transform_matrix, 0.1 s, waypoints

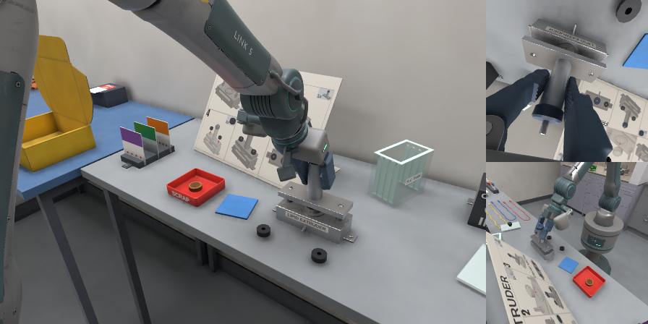R 598 -221 114, 49 -21 -85, 35 94 -3, 32. Camera -7 -267 473, 84 26 -47, 28 -96 -4
matrix: -0.799 0.352 0.488 0.598 0.281 0.935 -0.215 -0.221 -0.532 -0.034 -0.846 0.114; gripper: 0.032

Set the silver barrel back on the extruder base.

matrix: -0.793 0.366 0.487 0.597 0.292 0.930 -0.223 -0.221 -0.535 -0.035 -0.844 0.106; gripper: 0.017
